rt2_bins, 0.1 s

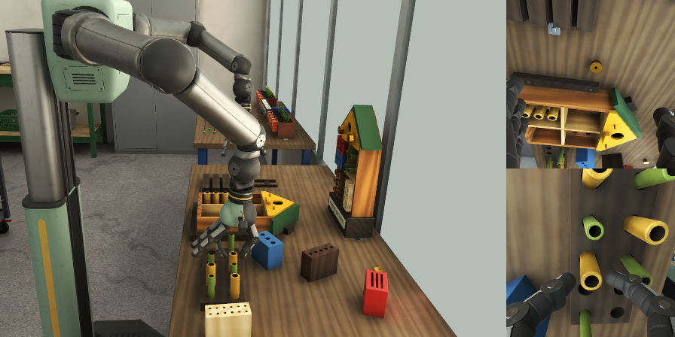R 442 -351 83, -9 -1 -100, -99 -13 9, 29, tips 0 -24 145, 23 102 129, 0 22 147, -23 100 131. L 504 198 181, 2 -30 -95, 100 6 0, 126, tips 0 75 145, 23 -74 147, 0 -74 147, -23 -74 147. Base. Camera 380 -1327 659, 10 94 -33, 100 -9 4

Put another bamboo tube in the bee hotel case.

0 128 128 128 128 128 128 220 128 130 128 128 128 128 128 125 128 128 128 128 128 128 128 128 128 128 0 128 128 128 128 128 128 128 128 128 128 128 128 128 128 128
